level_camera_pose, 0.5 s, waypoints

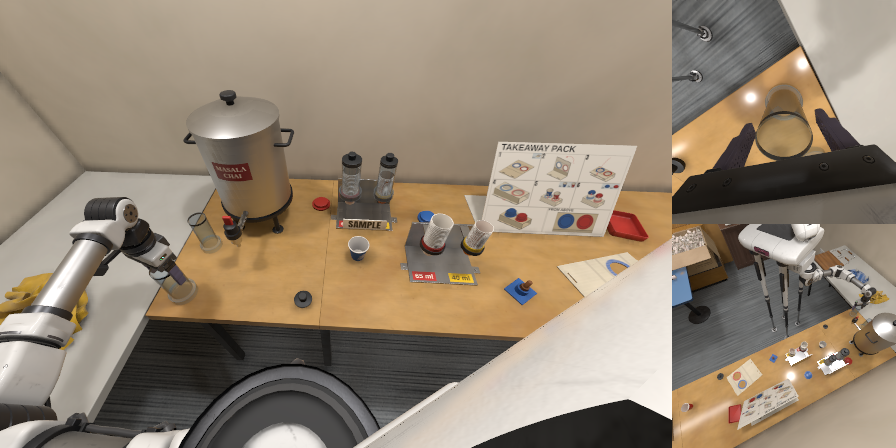R -443 593 358, 0 100 0, -93 0 38, 83. Base. Camera 702, 0 74 67, 100 0 0
R389648340500600500407500538083 B500500500

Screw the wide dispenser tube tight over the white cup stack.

R389649340500600500407500538053
